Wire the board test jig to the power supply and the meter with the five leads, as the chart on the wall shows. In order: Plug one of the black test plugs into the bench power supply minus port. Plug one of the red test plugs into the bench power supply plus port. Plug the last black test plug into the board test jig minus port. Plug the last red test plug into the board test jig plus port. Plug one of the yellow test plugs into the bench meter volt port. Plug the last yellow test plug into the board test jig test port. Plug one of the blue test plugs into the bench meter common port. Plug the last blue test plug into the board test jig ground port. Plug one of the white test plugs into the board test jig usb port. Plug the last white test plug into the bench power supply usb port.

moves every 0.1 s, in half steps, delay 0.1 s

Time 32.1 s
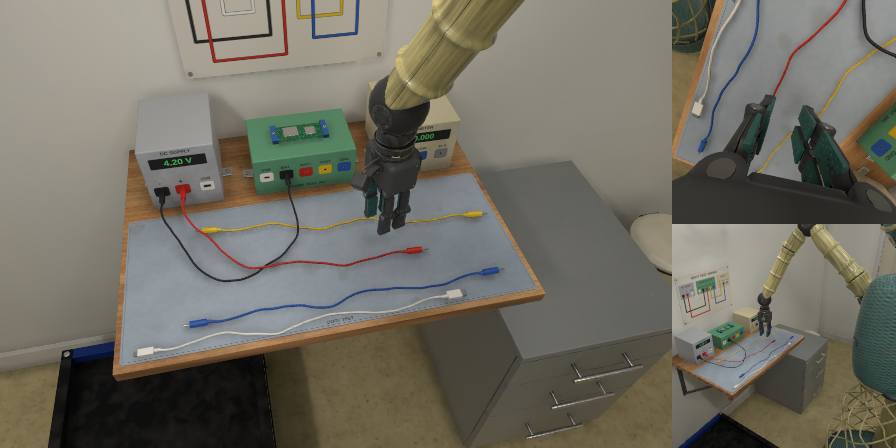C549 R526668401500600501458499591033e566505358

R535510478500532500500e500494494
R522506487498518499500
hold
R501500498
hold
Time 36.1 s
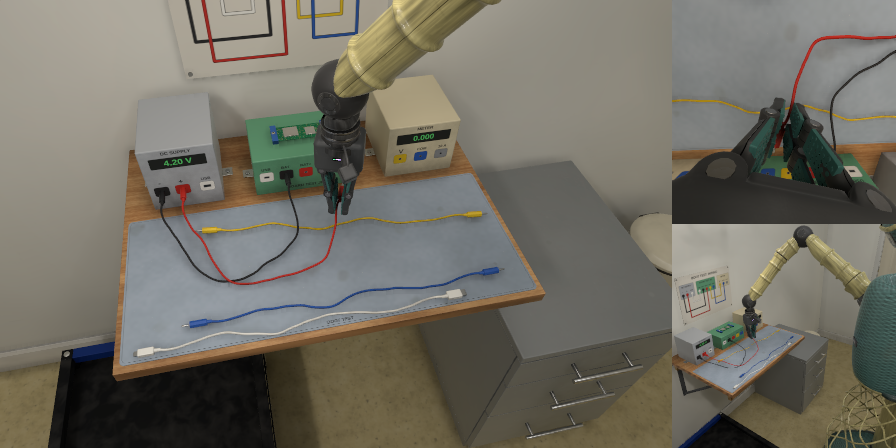C549 R502669414501600500400501506010e573523373

R452542543502466501500e475568532
R469536542502482501500
R486520535
R494506519
hold
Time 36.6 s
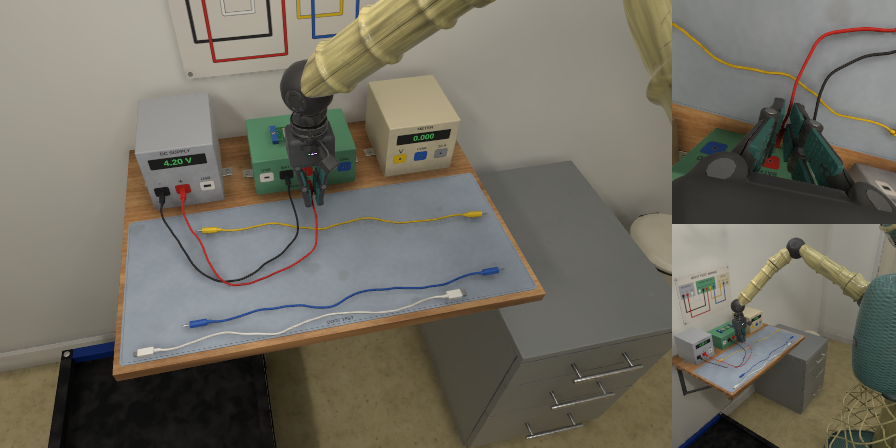C549 R491676425501600500403501478010e568538379

hold
hold
hold
hold
hold
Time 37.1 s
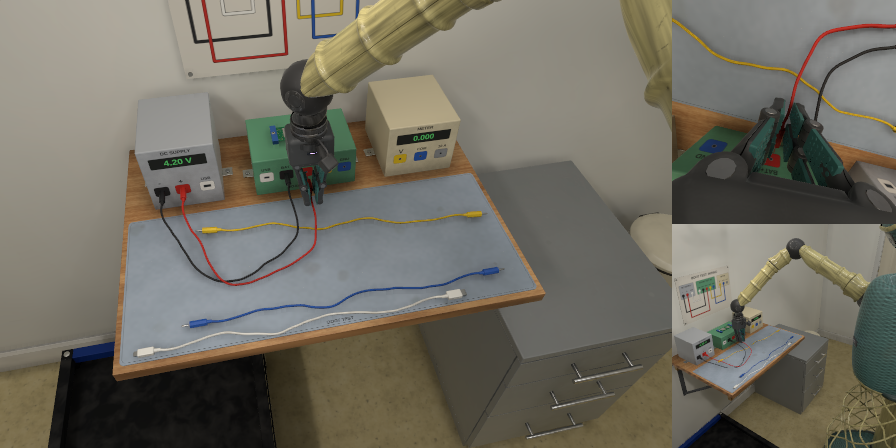C549 R491676426500600501402500478010e567538379

R499498504
R498498509
R498498509
R498498509
R496498510
R496500510
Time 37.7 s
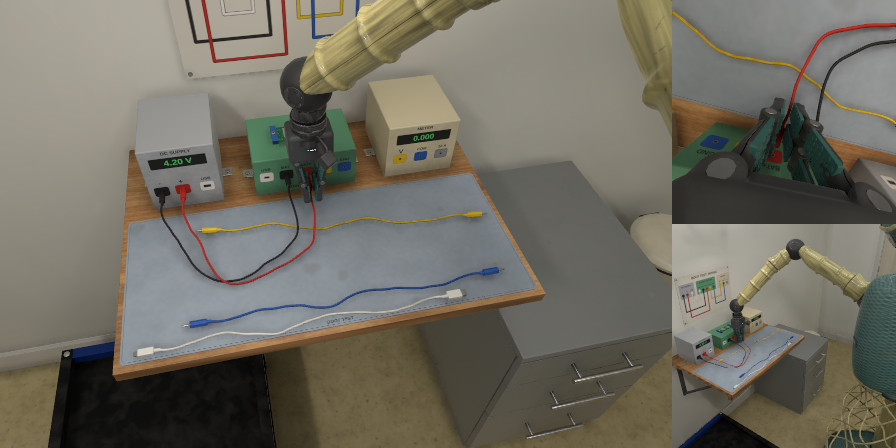C549 R490676428500600501402500478010e567539380

R497500513
R497500516
R496500520
R494500522
R496500520
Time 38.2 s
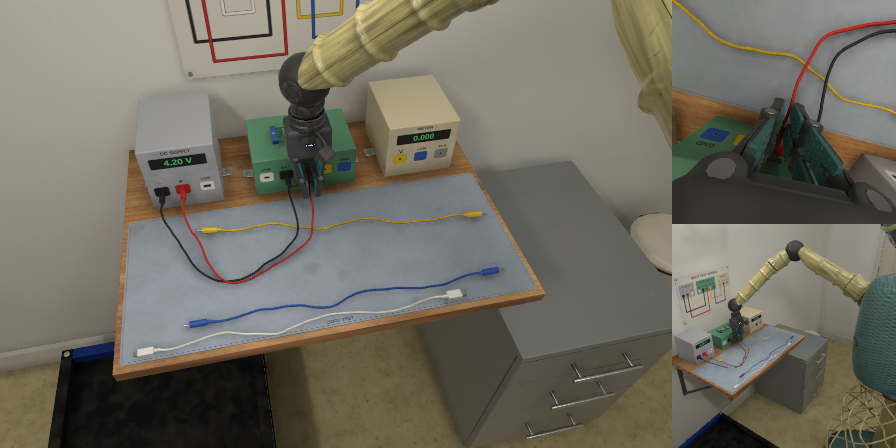C549 R490676431500600500402500478010e566541380

R495500515502500501500
R498500509
R499500504
hold
hold
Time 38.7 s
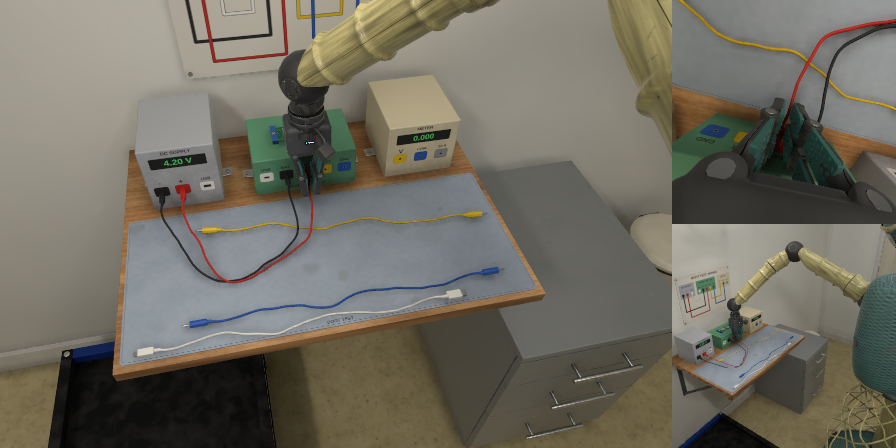C549 R489676432500600500402500478010e566542381

R499500504502500501524
hold
hold
R500500500501500498500
R500494497
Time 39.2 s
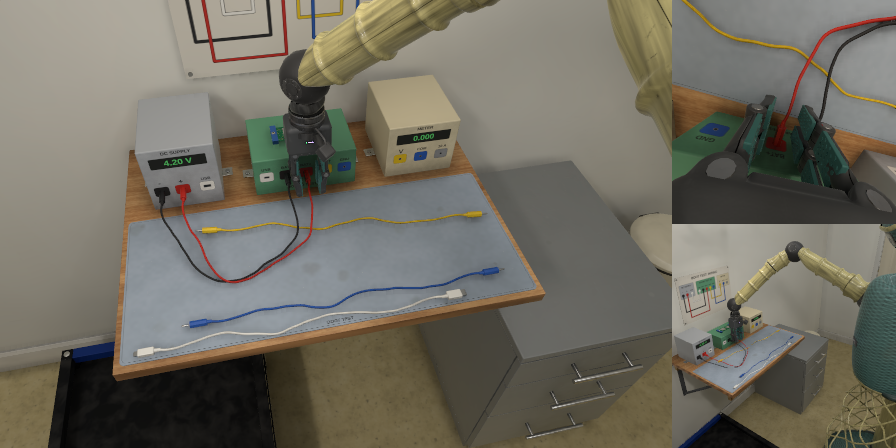C549 R489676433500600500402500478034e567542381

R500480494
R505464491500502500500e520478496
R527448484500516500500
R554444480500532500500
R579456481500548500500
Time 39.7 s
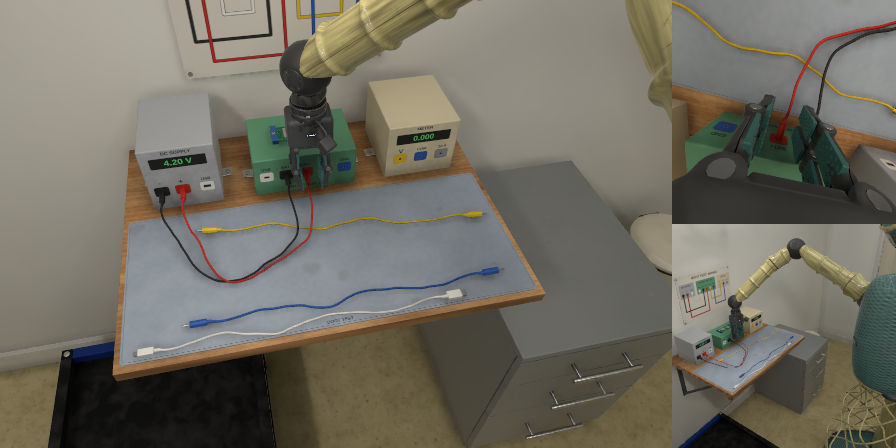C549 R492670431500600500401500483034e570536379

R599476483498562499500e556446477
R607490487498568499500e555452479
R607494487498568499500
R605498485498566499500
R607504484498568499500
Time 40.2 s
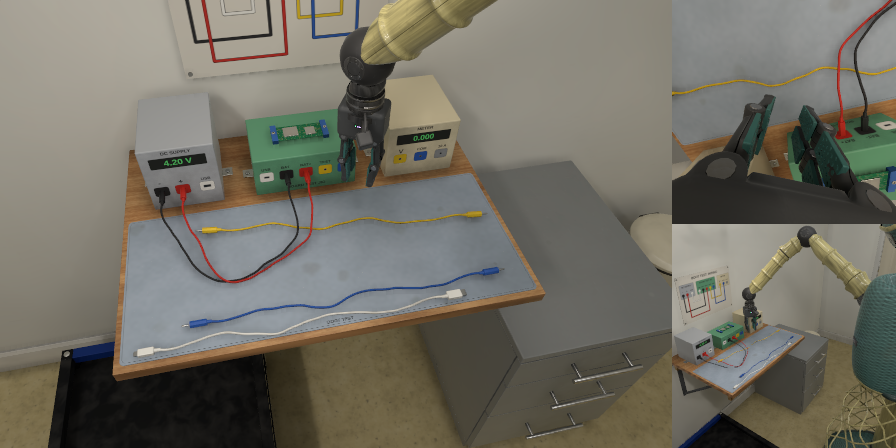C549 R517663427500600500407499537034e584521373

R607508484498568499500e531468479
R607514487498568499500e527472481
R607518487500566497500e520478483
R604518487500566497500
R597516486498562499500
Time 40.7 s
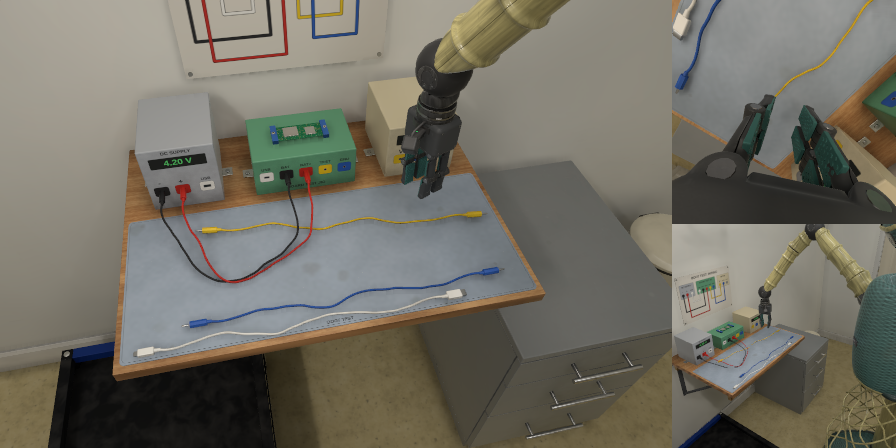C549 R546666423500600500447500585034e593513367

R586516487498554499500
R564514490501542498500
R542510494501528498500
R520504496
hold
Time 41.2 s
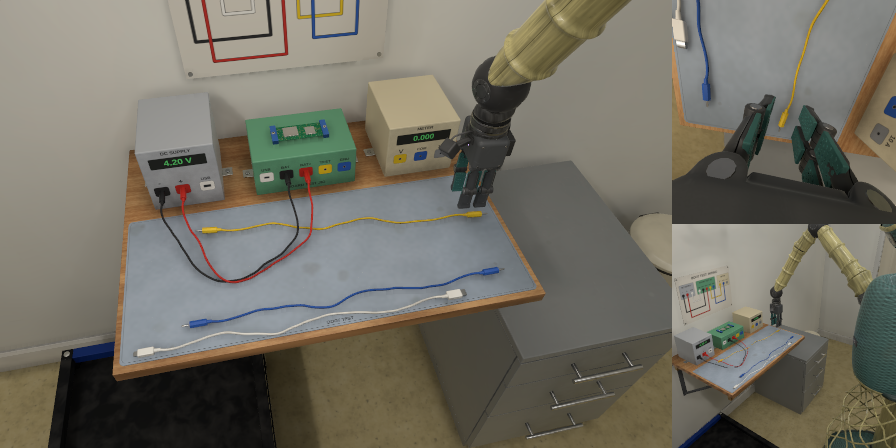C549 R566671420499600500489500599034e596510365

hold
hold
R497518503e497516513
R496538507e490530523
R495558512e483544532
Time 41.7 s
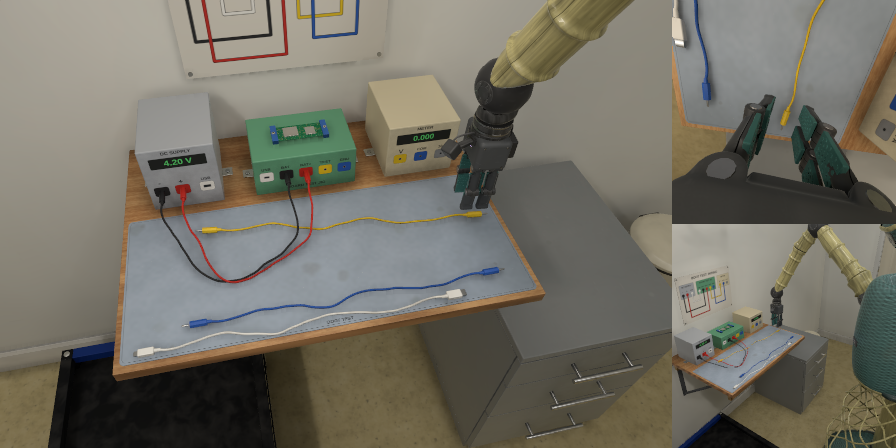C549 R566672420500600500490500599034e595511366

R497566513501500498500e480550535
R499554507
R498534499
R498514499
hold
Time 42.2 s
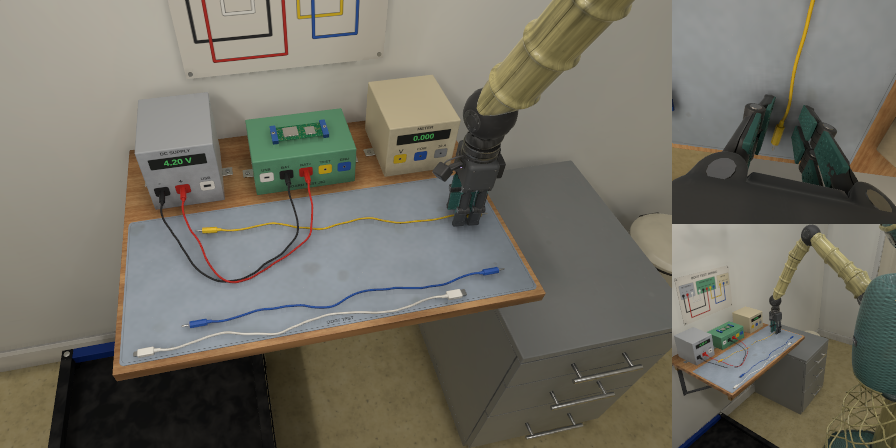C549 R566686423501600500490500599034e591521373

R498504499
hold
R498504499500500500490
R498504499500500500490
R498504499500500500490
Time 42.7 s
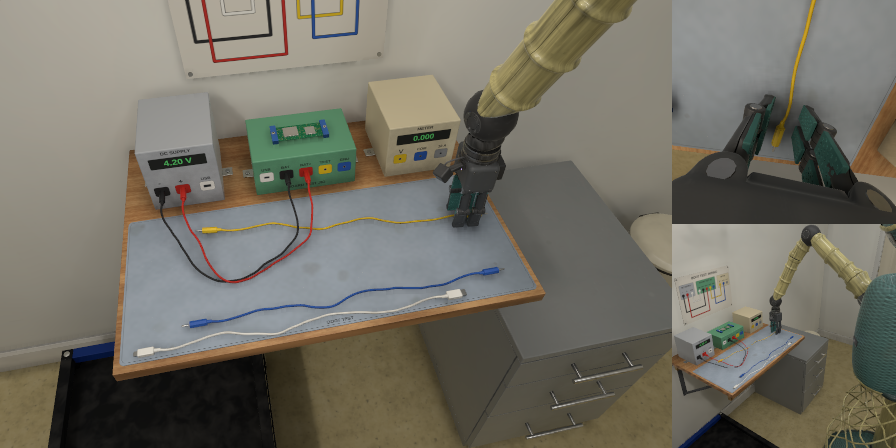C549 R566686423500600500490500599032e591522373

R500504500498500499490
R500504500498500499490
R500502497500500500484
R501502496
hold
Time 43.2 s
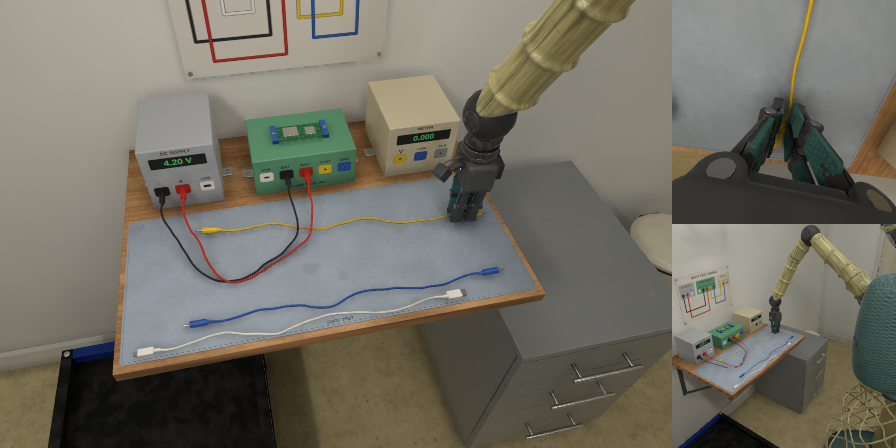C549 R566686423500600500490500599011e591522373

R500500497
R500484497500498500500
R500466497500490500500
R495446493500474500500
R489438488498458499500
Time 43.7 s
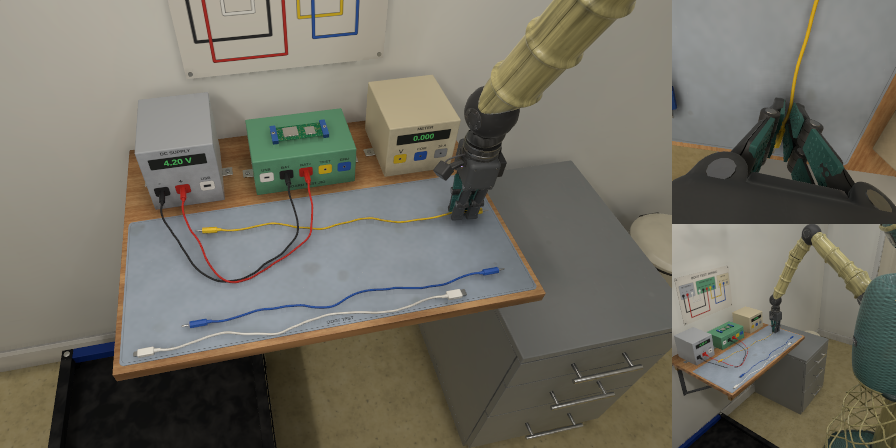C549 R566683423500600500487500599010e592519372

R487448484498444499500e542472478
R486460483500438500500e548484484
R484470481500436500500e545490488
R483472480498434499500e542494491
R482472481498434499500
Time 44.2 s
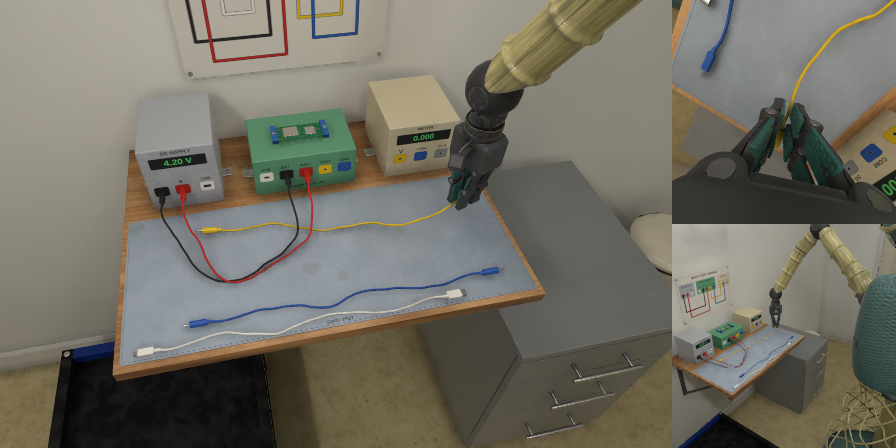C549 R563671419500600500440500580010e603512366

R482476484500436500500
R478480489499436502500e543510500
R473486495499436502500e542520507
R467494508500434500500e529530515
R458504522500436500500e515540526
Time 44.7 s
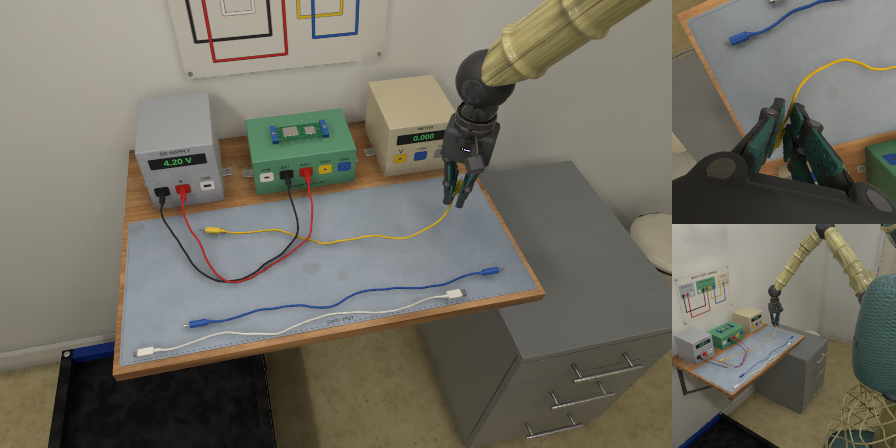C549 R557665415500600500405500531010e614514366

R445522545500444500500e493560542
R438540565500454500500e471574552
R444550571500466500500e465574549
R457548566502478501500
R474528552503488503500
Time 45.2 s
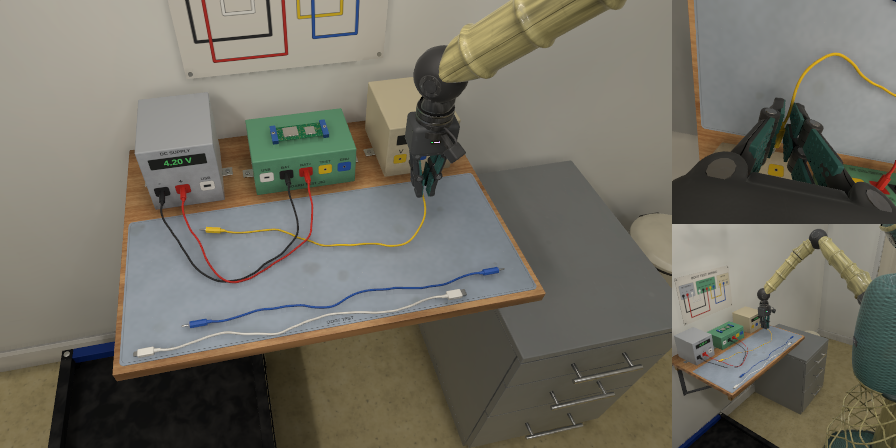C549 R543672429502600499401501483010e610530377

R487510536
R494500519
hold
R496500499
R497498497
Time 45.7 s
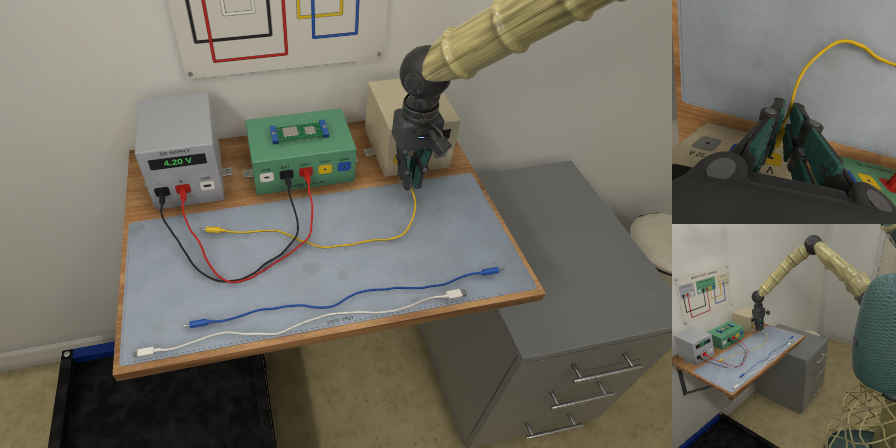C549 R540676437501600500402501478010e606536380

R501498498
hold
hold
hold
R499498502
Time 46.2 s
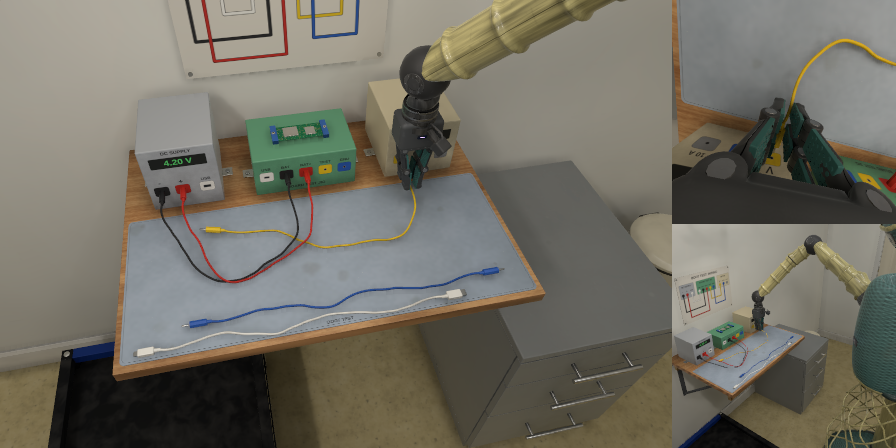C549 R540676437500600500402501478010e606536380

R498498506
R498498509
R498500509
R498498509
R498498509
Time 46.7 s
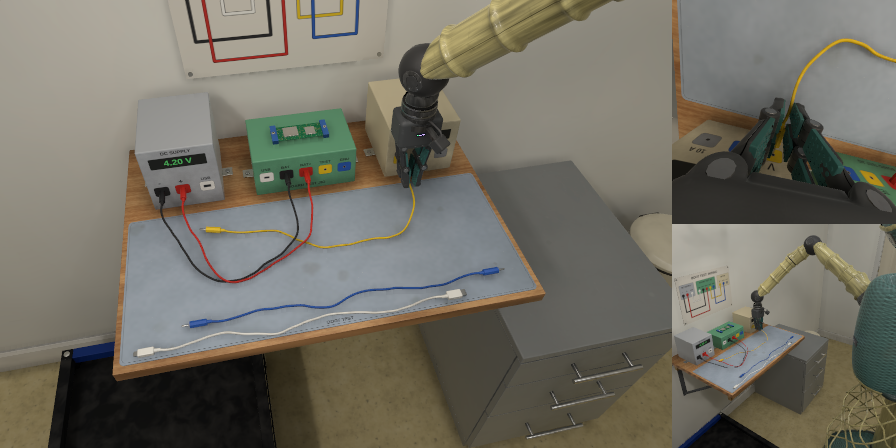C549 R539676439501600500402501478010e606537381

R496498510
R495500515
R496500520
R493500523
R496500520
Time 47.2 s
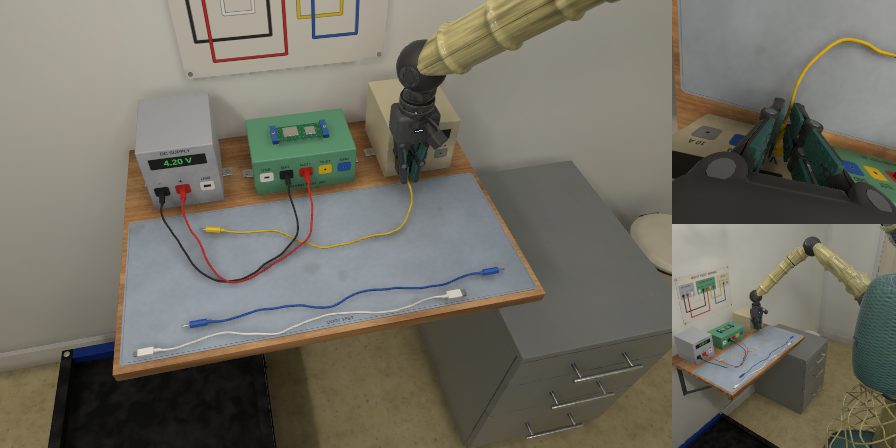C549 R539676442501600500402501478010e605539382

hold
R499498507
R499498504
R500498503
hold
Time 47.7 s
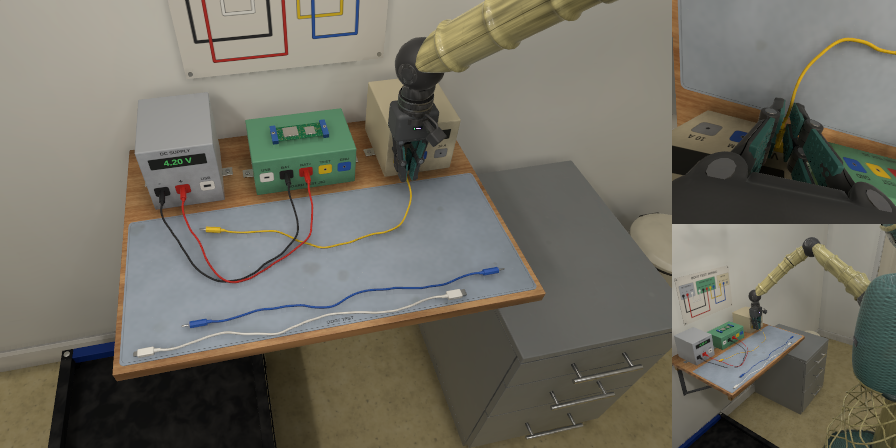C549 R538676443501600499402501478010e604540382

hold
R499498502502500501524
Re506502500
hold
R500500500
R500490497
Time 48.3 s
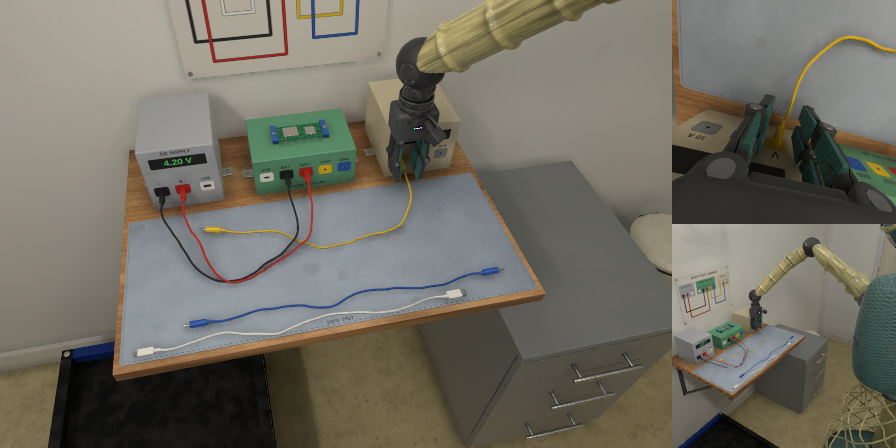C549 R538676444500600500403500478034e605540382

R501474493
R490456484500496500500e510474488
R472442471500488500500e505468485
R445448460500476500500e486472488
R417468452501464498500e461484496
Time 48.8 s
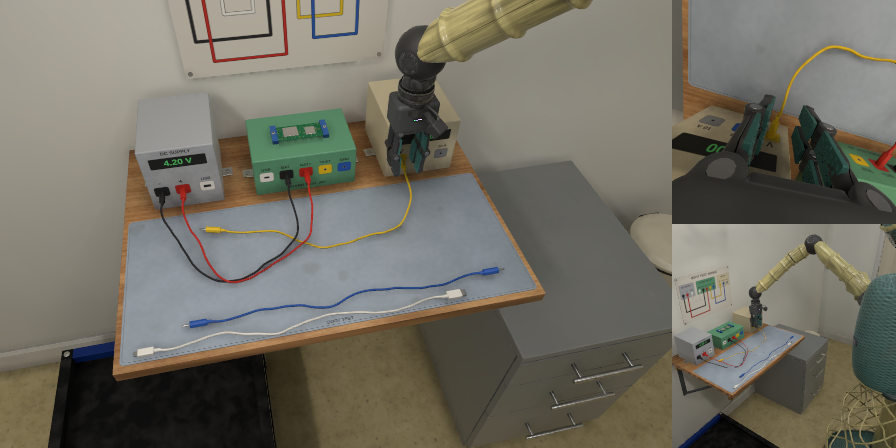C549 R536668441500600500403500474034e607535379

R400486448498456499500
R394492448498454499500
R394494451500454500500e436504503
R395496454499454502500
R392502457499454502500
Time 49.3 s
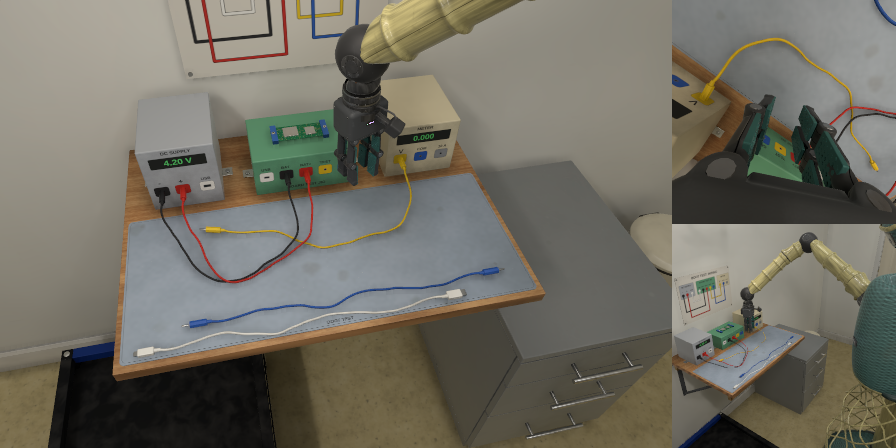C549 R510663428501600500421501439034e592532379

R388506464500454503500
R388510467500454503500e424528506
R390512468499456502500e424536506
R390514471499454502500e421540503
R388518474500454503500e419542499
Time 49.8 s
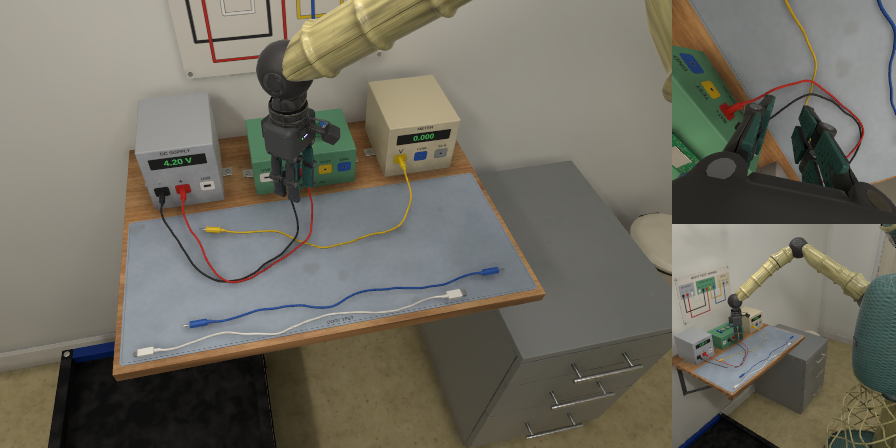C549 R480665418501600500454500411034e571539380

R395518475502458501500e422542496
R403518477502460501500
R422514483500468503500
R445510490500478503500
R470504495502488501500
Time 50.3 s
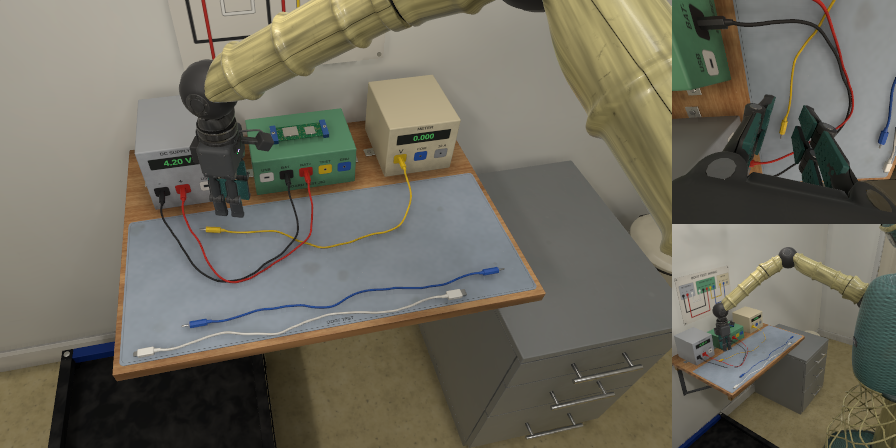C549 R454670412501600499490499401034e550549379

R489502498
hold
R502498501499500502500
hold
hold
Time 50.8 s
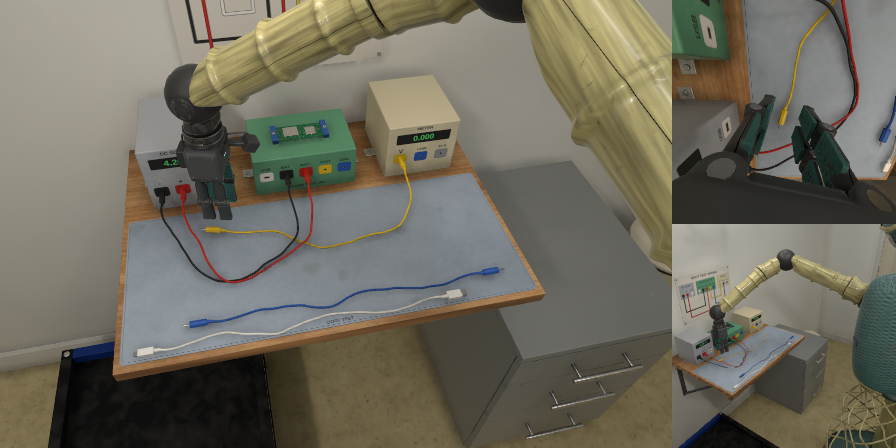C549 R450670411500600499495499400034e547551378

hold
R501518496
R501538493503498500500
R501560493e486530504
R501568493e485538505
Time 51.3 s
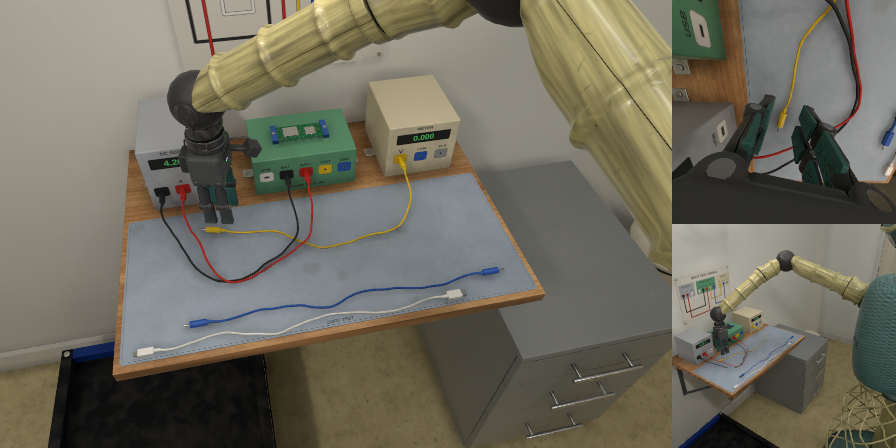C549 R450674411500600500496500400034e546553378

R502556494e488532505
R501534496
R498514499
hold
hold
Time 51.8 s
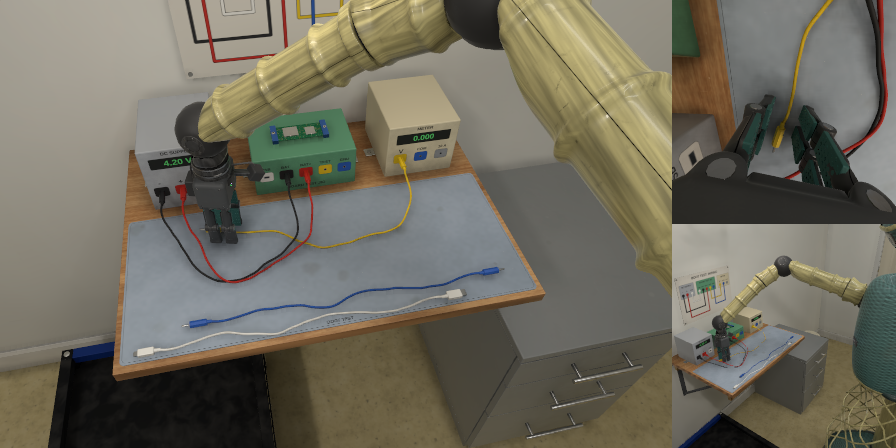C549 R450686410500600500496500400034e543559379

R500506500500500500466
hold
hold
hold
hold
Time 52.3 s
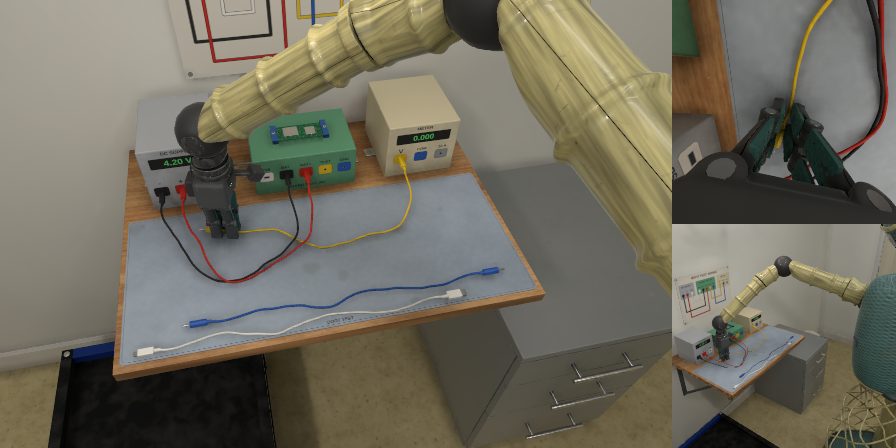C549 R450686410500600500496500400010e543559379

hold
R500494500500502500500
R501476498500504500500
R511454499500516500500
R530436502500534500500
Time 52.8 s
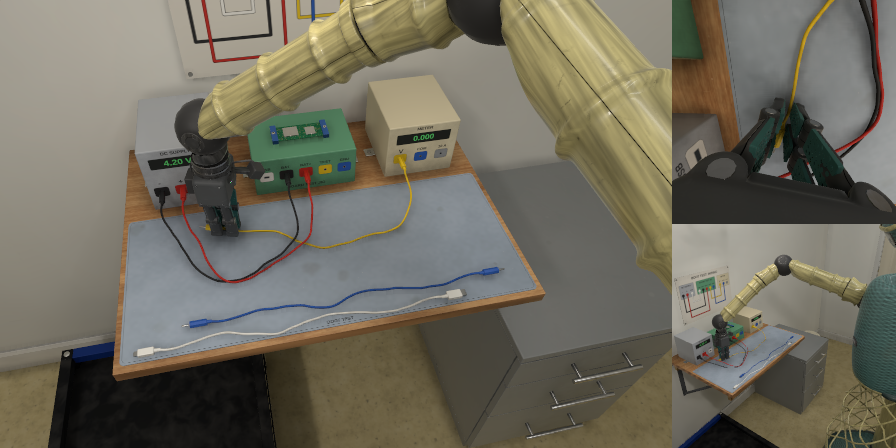C549 R451683410500600500493500400010e544558379

R553438503500550500500e547440498
R572454509498560499500e554444499
R583472511498566499500e557448499
R587476512498568499500e554448496
R592478513500568497500e553450493
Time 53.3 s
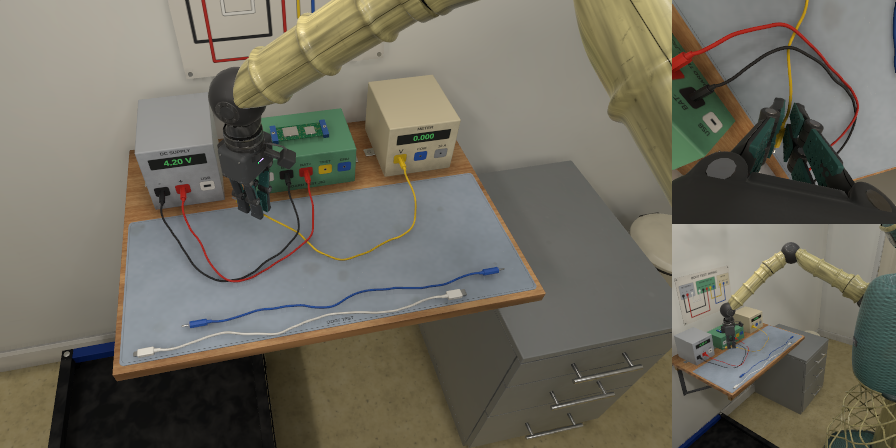C549 R467671412499600501445500417010e556543378

R598482518500568497500
R605492525498568499500
R610500532500564500500
R596516536500554500500e548488502
R567536539500538497500e526516512
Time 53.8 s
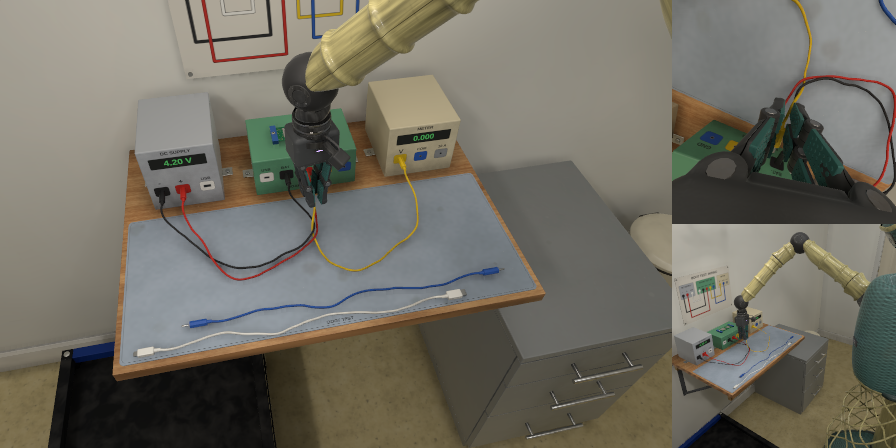C549 R495669419499600501407499464010e572530376

R534542540500522497500
R506530539
R495512527
hold
R500498500
